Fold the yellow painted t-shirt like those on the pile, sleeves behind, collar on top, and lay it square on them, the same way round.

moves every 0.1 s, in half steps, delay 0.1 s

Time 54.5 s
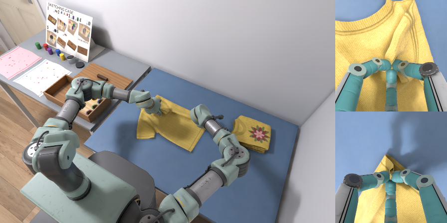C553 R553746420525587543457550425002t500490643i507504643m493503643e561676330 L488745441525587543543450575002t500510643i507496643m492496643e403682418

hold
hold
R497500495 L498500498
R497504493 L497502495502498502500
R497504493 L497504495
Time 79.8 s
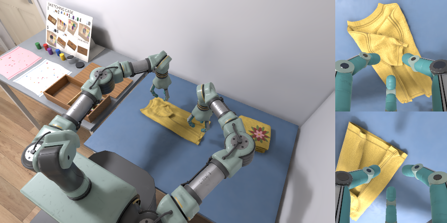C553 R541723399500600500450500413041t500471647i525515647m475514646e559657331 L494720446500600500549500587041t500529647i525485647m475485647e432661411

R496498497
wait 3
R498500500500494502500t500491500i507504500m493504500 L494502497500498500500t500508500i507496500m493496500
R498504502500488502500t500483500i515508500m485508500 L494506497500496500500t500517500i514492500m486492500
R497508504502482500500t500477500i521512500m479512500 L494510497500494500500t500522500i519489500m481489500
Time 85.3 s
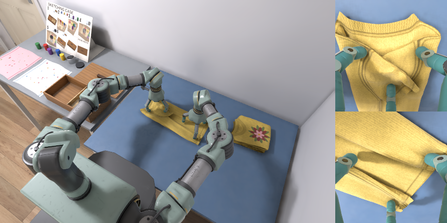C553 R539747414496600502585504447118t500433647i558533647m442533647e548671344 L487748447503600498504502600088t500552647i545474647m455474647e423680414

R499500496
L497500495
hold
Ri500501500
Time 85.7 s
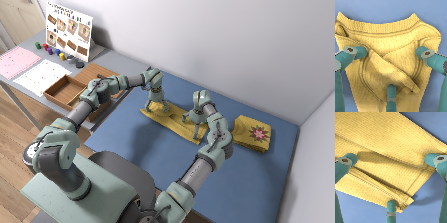C553 R539747413496600502585504447118t500433647i558533647m442533647e548671344 L487748447503600498504502600089t500552647i545474647m454474647e423680414

hold
R500496498i500501500 Lm500499500
Ri501501499
hold
R498498498 Lt500502500i502498500m499498500
Ri500499500 Lm498498500
Lt500503499i504497499m497498500
R498500498 L499500494t500504499i504497499m497498500
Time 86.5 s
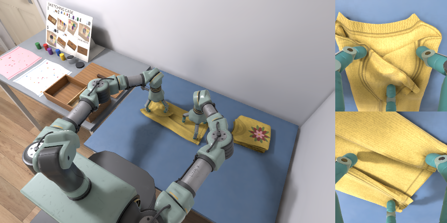C553 R539747414496600502585504447118t500433647i559534646m442533647e548671344 L487748447503600498504502600090t500554647i546474647m454473647e423680414

L497500493i505497500m496498500
L497498493t500504500i505497500m495497500
L497498493
Ri500500501 L497500493t500505501i506497500m495496500
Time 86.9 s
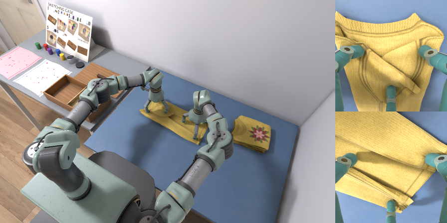C553 R539748414496600502585504447118t500433647i559533646m442533647e548671344 L487748447503600498504502600098t500557646i549471646m451472647e423680414

R499500496 Lm496497500
Ri499500501 L497500495t500505500i507496500m494497500
Ri499500500 L497500493
Lt500505499i508495499m495497499
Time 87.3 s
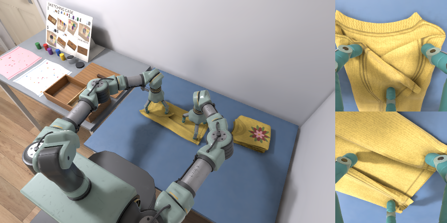C553 R539748413497600502585504447118t500433647i559534647m442533647e548671344 L487748446503600498504502600106t500562647i552470646m446469647e422680415

Lt500505499i508496499m496498499
L497500495t500505500i508495499m495497499
L497500493t500504500i507496499m495498499
L497498493502500500500t500504500m495498500
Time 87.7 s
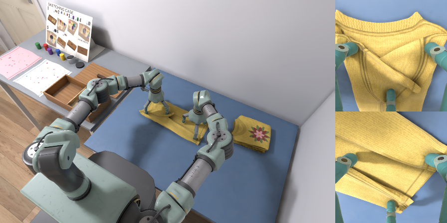C553 R539748413497600502585504447118t500433647i558534647m442533647e548672344 L487748446503600498504502600117t500567646i558466646m443467646e422680415

R498500498 L497500495
Rm500501500 Lt500501500i503499500
L496498497500500500500t500499500i502499500
Ri499500500 Lt500493501i493504502m507504502
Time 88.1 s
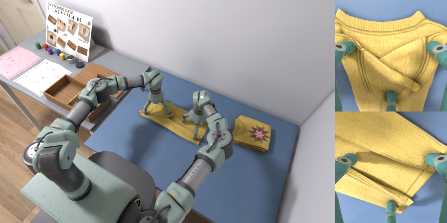C553 R539748414497600502585504447118t500433647i558534647m442533647e548672344 L487748445503600499504501600125t500570646i561464646m438465646e422680415

Rm499501499 Lt500487501i485509502m515509502
L498500498t500480501i475515501m525514501
Lt500479500i473516499m527515499
Lt500483499i477513498m522513498
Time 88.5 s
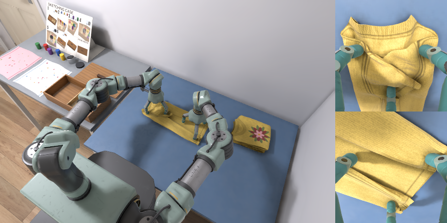C553 R539748413497600502585504447119t500433647i558534646m442534646e548672344 L486748445503600498504502600090t500554647i545474648m454474648e422680415

Lt500483497i481511495m520511495
Lt500483496i484509494m518511494
Lt500478495i482511493m520512492
Rm501500501 Lt500487498i492505498m511507497
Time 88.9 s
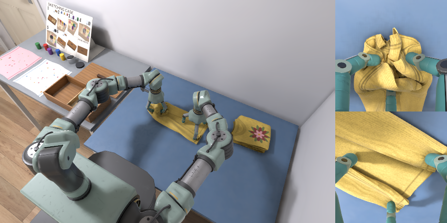C553 R539748414497600502585504447119t500433647i558534646m441534646e548672344 L487749445503600498504502600041t500532644i522487642m475486644e422680415

Lt500495501i499501502m504502500
Li503498503m499500502
Lt500501502i504498503m499499502
L498498498i503498502m499499502
Lt500501501i503498502m499499502
Lm499499501
Lt500501501i502499501m499499501
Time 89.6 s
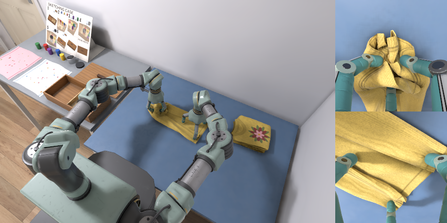C553 R539748414497600502585504447118t500433647i558533646m442534647e548672344 L486748445503600498504501600034t500525645i521488645m478487645e422680415

Li502499501
Lm499499501
hold
Ri499501501
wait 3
Rm500500499 Lm499499501
hold
Ri499501500
hold
Rm500500501
L498500498t500501501i502499501
L496502499t500504501i504498501m497498501
Lt500507501i507496501m495497501
L494502499t500505500i504498501m496498501
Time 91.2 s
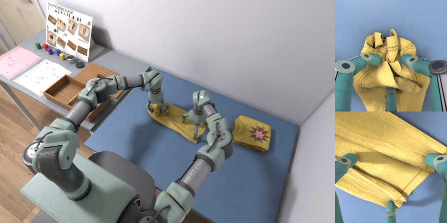C553 R539748414497600502585504447118t500433647i558533647m442534647e548672344 L486748445503600498504501600039t500528647i524486646m476486646e421680415

L494502499t500509499i508496500m492496500
Ri500501500 L494502501t500506499i506497500m494497500
Ri500501499 Lt500509500i510495500m491494500
Rm500500499 L496500499t500507500i509495500m492495500
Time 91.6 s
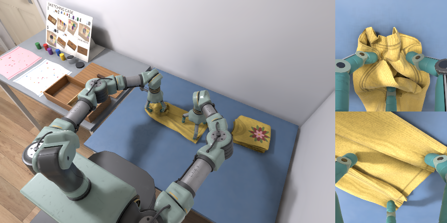C553 R539748414497600502585504447118t500433647i558533647m442534647e548672344 L485748446503600498504501600054t500536646i530483646m470483646e421680415

L494500499t500509500i510494500m490494500
R498498498500500500500 L494500499t500509500i510494500m490494500
L494500499i508495500m492495500
L496500499t500507500i509496500m492495500
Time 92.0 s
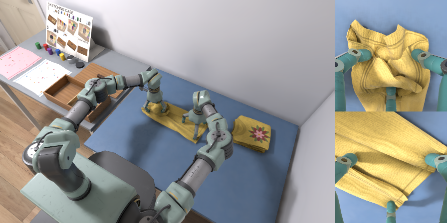C553 R539748414497600502585504447118t500433647i558534646m442534646e548672344 L485748447503600498504502600075t500546646i539477646m461477646e420680415

L496500499t500504500
Rm500500501 L496500499i504499500m497499500
Ri500501501 L494500499t500498501i499501501m501501501
L494500499t500497501i496502501m504503501
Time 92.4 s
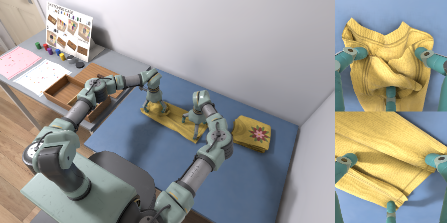C553 R539748414497600502585504447119t500433647i558534646m442534646e548672344 L484748447503600498504502600085t500551646i544474646m456474646e420680415

L494500501t500498500i498502500m503502500
Lt500502500i502500500m499500500
L496500501t500504500i504499500m497498500
L494500501t500504500
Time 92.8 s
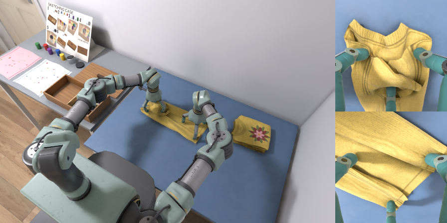C553 R539748414497600502585504447119t500433647i558534647m442534647e548672344 L483748447503600498504502600082t500549647i542475646m457475646e419680415

Lt500507500i507497501m494497501
L494500501i507497501
L494500501t500508500i510495500m493497500
L494500501t500507500i510496500m493497500
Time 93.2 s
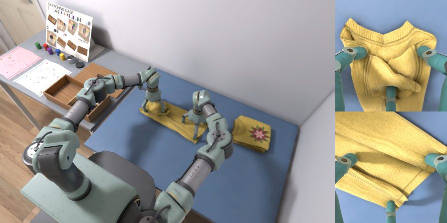C553 R539748414497600502585504447119t500433647i558534647m442534647e548672344 L483748448503600498504502600093t500556647i546473647m453472647e419680416

L494500499t500508499i511495499m491496499
Rm500500499 L494500499t500507499i510496499m492496499
Ri499500500 L494500499t500507499i510496499m492496499
L496500499t500503500i509497499m494497499
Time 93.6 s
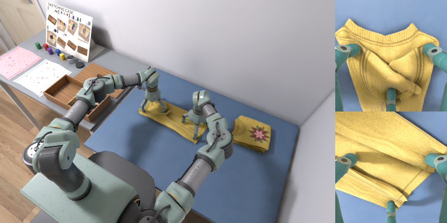C553 R539748414497600502585504447119t500433647i558534647m442534646e548672344 L482748449503600498503502600112t500565646i555468646m445468646e418680416

L496498499t500500501i508497499m494497499
Rm500500501 L494498501t500500501i508497499m494497499
L494494501t500502500i508497499m494497499
Ri500500499 L496488499t500504500i508497499m494497500
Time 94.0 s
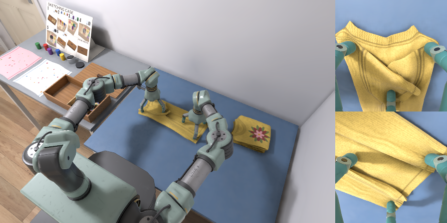C553 R539748414497600502585504447118t500433647i558534647m441534646e548672344 L481748449503600498503502600122t500566647i561465646m439465646e418680416

L498480498t500506500i508497499m494497500
L498474498i502499500m499499501
L498470498t500504500i498500501
Ri500500501m501500500 L498470498t500504500i498500501m501500501
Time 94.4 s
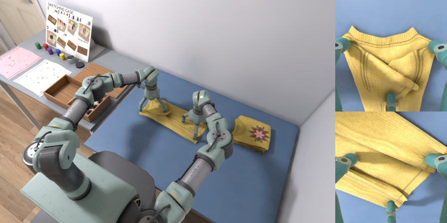C553 R539748414497600502585504447119t500433647i558534646m441534647e548672344 L481745449503600498504502600135t500573647i568462645m434462646e417679416

L500468498t500504500m499499501
Ri500500501 L499470496t500503500i501499500m498499500
L499470496t500504500i503498500m497498500
Rm500500499 L498474498
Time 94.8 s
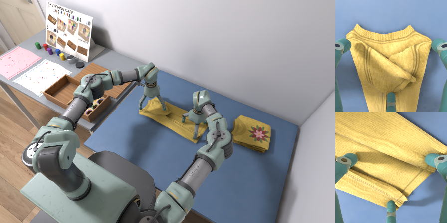C553 R539748414497600502585504447118t500433647i558534647m442534647e548672344 L481740449503600498504502600138t500577646i567462646m433461646e417675417

L500478498t500504500i503498501m496498500
L498482498i502499501
L498484498
Rm500500501 L498486498
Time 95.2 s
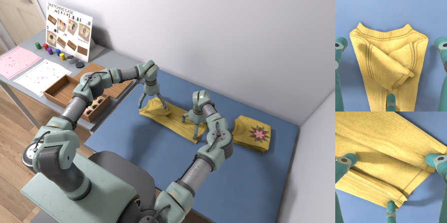C553 R539748414497600502585504447118t500433647i558534647m442534646e548672344 L481737449503600498504502600142t500582646i571459646m429459646e417673417

Ri500499500
hold
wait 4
L500498498
hold
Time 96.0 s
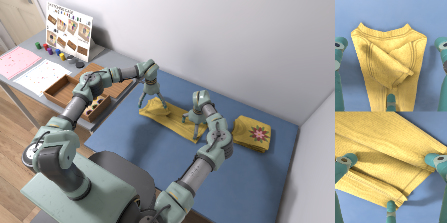C553 R539748414497600502585504447118t500433647i558533647m442534647e548671344 L481736449503600498504502600142t500582646i571459647m429459646e417672417

hold
Rm500500499
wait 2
R499488496t500499500i502501500m499501500 L501496496t500497501i497501501m503502501
R499478496t500497500i504502500m497501501 L503496496500502500500t500491503i490506504m511506504
R501470496 L505496497500504500500t500495500i496502500m505502500
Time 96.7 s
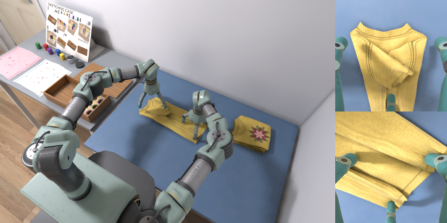C553 R539748414497600502585504447119t500432647i558534647m442534646e548671344 L481736449503600498504502600142t500582647i571459647m429459647e417672417

R501468496i502501500 L505496497502506500500t500497499m502501499
R500470498i499500500 L507498497502506500500t500500498i501499497m500500498
R498476498t500503500i497498500m503499500 L507498495502506500500t500498499i499501498m502501499
R498484498500508500500t500507500i493496501m507497501 L509498496500506500500t500497500i497502500m503502500
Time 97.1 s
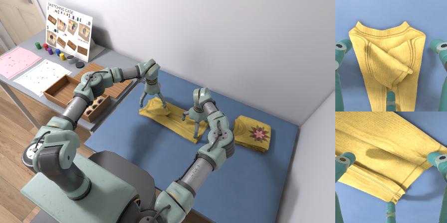C553 R539743414497600502585504447125t500430647i561535647m439535647e548668343 L482736449503600499507501600135t500576647i566462647m435462647e418672416

R499490496500516500500t500503500i498499500m502499500 L509498496500506500500t500495500i496503500m504502500
R499492496500524500500t500502500i497499500m503498500 L509498498500508500500t500496500i496503500m504502500
R499492496500526500500t500501500i495497500m505497500 L509498498502508500500t500497500i496502500m503502500
R499492496498528500500t500512501i482490501m517490501 L509496496502508500500t500498500i496502500m503502500
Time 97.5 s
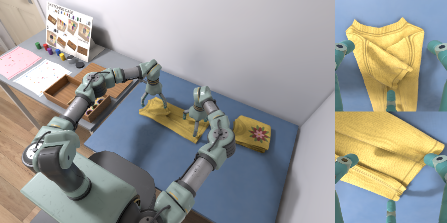C553 R539741414497600502580504440116t500434647i557533647m443533647e549667343 L484736449502600499510501599124t500571647i561465647m440465647e420672416

R499494494498530500500t500503500i497498500m503498500 L511496494502508500500t500498500i496502500m503502500
R499494494498530500500t500501499i500500499m500500499 L511496496502508500500t500497500i496502500m504502500
R500494492500530500500t500499499i502501499m498501499 L511498496500510500500t500493500i496502500m504502500
R501494492500530500500t500502499i500500499 L511498496500510500500t500497500i496502500m504502500
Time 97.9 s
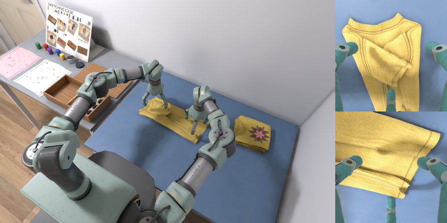C553 R539740413497600502566503425101t500439647i550529647m450529647e549667343 L486736449502600500516500599115t500567647i556468647m444467647e423672415

R501494492500530500500t500505500i497498500m503498500 L511498496500510500500t500494500i496502500m504502500
R500494492500530500500t500505500i496498500m504498500 L511498496502508500500t500498500i496502500m504502500
R500494492500530500500t500511500i488493499m512493499 L511498496502510500500t500494500i496502500m504503500
R500496490498532500500t500502500i498499500m502499500 L511498496502510500500t500498500i496503500m504503500
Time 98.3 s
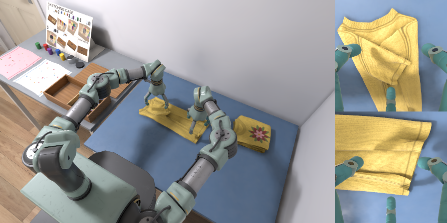C553 R539740412498600502553503415095t500444646i547527647m452527647e550666342 L488736449502600500522500598105t500561647i552470647m448469647e426672414

R500496490498532500500t500501500i497498500m503498500 L511496496502510500500t500494500i496503500m504503500
R500496488498532500500t500503500 L511496496502510500500t500498500i496503500m504502500
R502494488500530498500i493496499m507496499 L511498496502510500500t500494500i496502500m504502500
R503494486500530498500t500503500i497498500m503499500 L513498496502510500500t500493500i496502500m504502500
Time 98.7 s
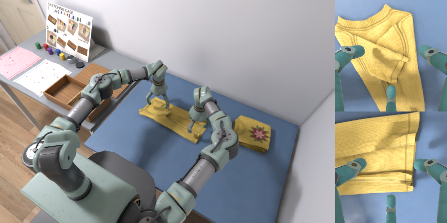C553 R539739411498600501536502407084t500448647i542524647m457524647e551666341 L491736449501600501528499596095t500556647i548473647m452473647e428672413

R501496486500530500500t500505500i496498500m504498500 L513498496502510500500i496502500m504502500
R501496486500532500500t500505500 L511498496502510498500t500494500i496502500m504503500
R501498486498532500500t500505500i496498500m504498500 L511498496500508498500t500496500i496502500m504503500
R501496486498530500500t500505500m503498500 L511498494500510500500t500495500i496502500m504503500
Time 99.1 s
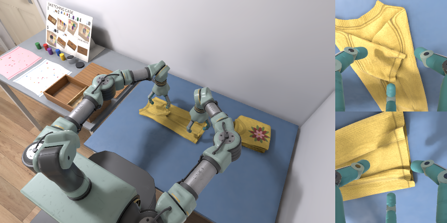C553 R540739409499600502517502401073t500454647i538522646m462522647e553666339 L493736449501600502534498594083t500549647i543475647m457475647e431672412

R501496486498530500500t500506499i492495499m508495499 L511498494502510500500t500495500i496503500m504502500
R503496484500530500500t500515497i482490495m518489495 L509496496502510500500t500495500i496503500m505502500
R503496484500530500500t500504500i496498500m504498500 L509496496502508500500t500495500i496503500m505502500
R503496484500528500500i500500501m501500501 L509496496500508500500t500495500i495502500m504502500
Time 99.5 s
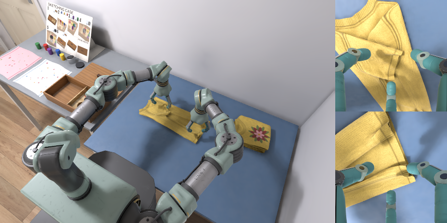C553 R541739407499600501498501400054t500463645i529517645m471517645e554666338 L496736449501600502539498592072t500543647i539478647m461478647e434672411

R501498484498528500500t500503500i497498500m504498500 L509498496502508500500t500495500i495502500m504503500
R501498484498528500500t500502501i501500501m499500501 L507498497502508500500t500495500i495502500m504503500
R501498484500528500500t500504499i495497499m505497499 L507498497502506500500t500495500i496503500m505503500
R501496484500528500500t500511497i486492495m514492495 L507498497500506500500t500496500i496503500m505503500
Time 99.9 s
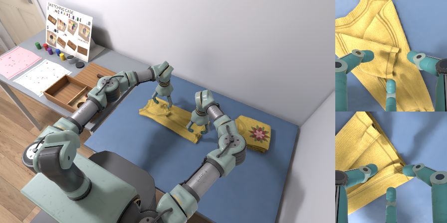C553 R541739404499600500480500402044t500468646i525515645m475514645e556666336 L498736449501600503544497590061t500537647i534480647m466481647e437672409

R503496484500526500500t500504501i498499501m502499501 L505498495500506500500t500495500i496503500m505503500
R501496484498526500500 L503498494500506500500t500496500i495502500m505503500
R501496484498526500500t500498501i502501502m499501502 L503498494502506498500t500495500i495502500m505503500
R501496484500524500500t500509497i488493496m513493495 L503498496t500496500i495502500m505502500
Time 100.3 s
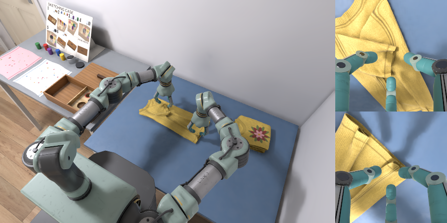C553 R542739402499600500464500407034t500472646i521512645m479512646e558666334 L499736448501600502547497588048t500531647i529484647m472484647e439672408

R501498484500522500500t500503499i498499499m503499499 L503496496500504500500t500497499i496503499m504502499
R500498488500516500500t500510497i490494495m510494495 L501496496500502500500t500490497i488508495m513507495
Rt500498502i506503503m493504503 Lt500499500i499501500m500501500
Lt500502501m498499501
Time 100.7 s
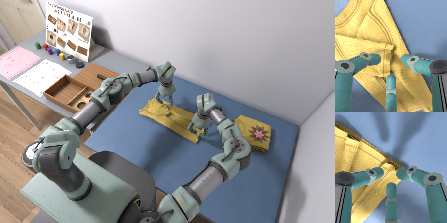C553 R542739399499600500451500413022t500478645i516509644m486509644e560666332 L501736448501600503549497587034t500525646i522487645m479488646e441672407

hold
Ri503502501
hold
hold
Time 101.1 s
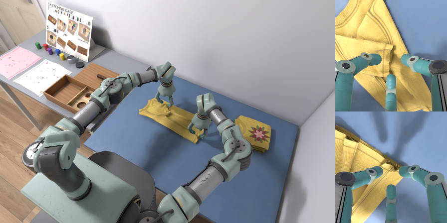C553 R542739399499600500450500413032t500476646i521512646m479512646e560666331 L501736449502600503549496587037t500527646i523487646m477487646e440672407

L493498495
hold
hold
L495496495
hold
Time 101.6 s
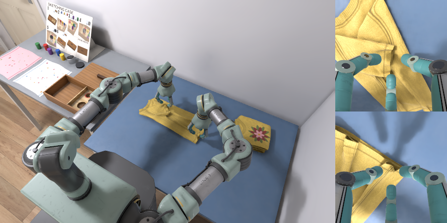C553 R542739399499600500450500413032t500476646i521512646m479512646e560666332 L500736448502600503549496587038t500527646i523487646m477487646e440672408

hold
hold
R498502500 L496502497
R498506500 L494506497
R498510502 L492512499
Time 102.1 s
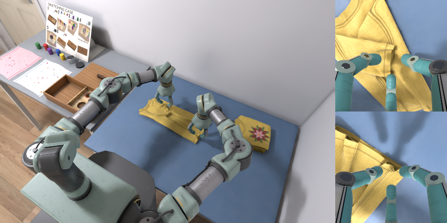C553 R542739399499600500450500413032t500476646i521512646m479512646e560666332 L500736448502600503549496587038t500527646i523487646m477487646e439672408

R498512502 L492516500498500502500
R497516504498500500500 L490518500
R497518504 L492520499
R495520503 L490520500
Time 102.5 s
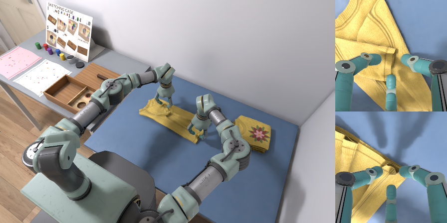C553 R542741400499600500451499413032t500476646i521512646m479512646e559668332 L499739449501600502549498587038t500527646i523487646m477487646e440674407

R495518503 L490520500498500500500
R495516503 L490520500
R498514502 L490518498
R498514502 L492514499
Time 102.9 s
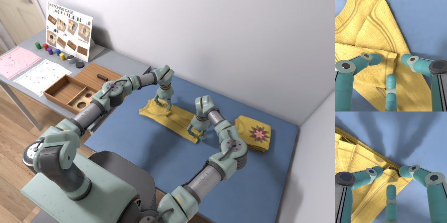C553 R542745401499600499450499413032t500476646i521512646m479512646e558670334 L498744449501600501549499587038t500527646i523487646m477487646e441676407

R498510502 L492510499
R496504499
hold
L495498495
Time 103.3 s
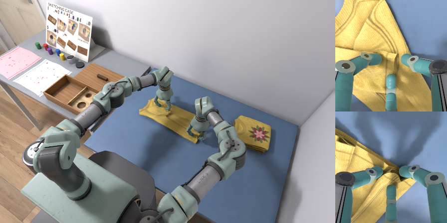C553 R542748401499600499450499413032t500476646i521512646m479512646e557672335 L498746450501600501549499587038t500527646i523487646m477487646e441678407

R498498498
R498498500498500500500t500504499i495497498m505497498 Lt500493498i492505497m508505497
Rt500502500i498499500m501499500 Lt500487495i483510492m517509492
Rt500505498i493496497m507496497 Lt500482493i478512489m522512489
Rt500510496i488493495m512493495 Lt500489495i486508493m514508493
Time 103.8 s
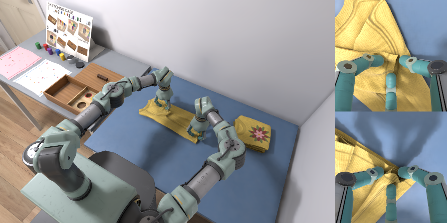C553 R542748401499600498451498413027t500478646i518510645m482511646e557672335 L498746450501600501549499587023t500521645i516491644m484491644e441678407

Rt500510496i488493494m513492494 Lt500497500i498501500m502502500
Rt500509497i490494495m510494495 Lt500503503i500498503m499498503
Rt500507497i492495496m508495496 Lt500505503i503496503m497497503
Rt500507497i492496496m508496496 Lt500509505i509494506m491494506
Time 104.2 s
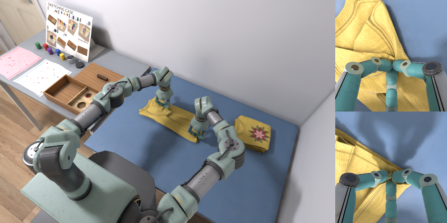C553 R542748401499600498451498413005t500487643i508504641m492504641e557672335 L498746450501600501549499587004t500512642i508496641m492496641e441678407

Lt500503502i504498503m497498503
Rt500509496i489494494m510494494 Lt500497500i497502500m503501500
Rt500514493i483490489m517491489 Lt500489496i488507494m512507494
Rt500516492i481489487m519490487 Lt500485492i481510488m518511488
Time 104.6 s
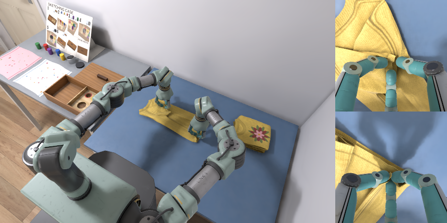C553 R542748402500600498451498413003t500488643i508504641m493504641e557672335 L498746450501600501549499587014t500517645i512493645m488493645e441678407

Rt500517490i480489485m520489485 Lt500483491i480511486m520512486
Rt500518489i479488484m521488484 Lt500487493i479509486m520510486
Lt500487493i478509484m522510484
Lt500487492i477510483m523510483
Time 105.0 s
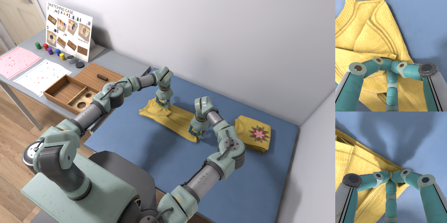C553 R542748401500600498451498413002t500489643i507504642m493504642e557672335 L498746450501600501549499587000t500506641i507499642m493499642e441678407

Rt500518489 Lt500486492
Ri478488484
hold
Lt500486491i476511482m524511482
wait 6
L495490495500508502500
L495482495500514502500
L497478495500520500500
L497478493500522500500i476511482
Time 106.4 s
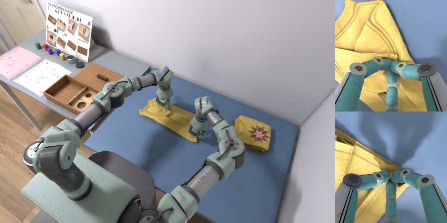C553 R542748402500600498451498413002t500489643i507504642m493504642e557672335 L497745450500600501553499585000t500506642i507499643m493498643e441677406

L495482495500524500500t500487492i477510483m523511483
L495486495500526500500i478510484m522510484
L495492495500528500500t500492495i483507489m516507489
L495494495500530500500t500504501i498499499m502499499
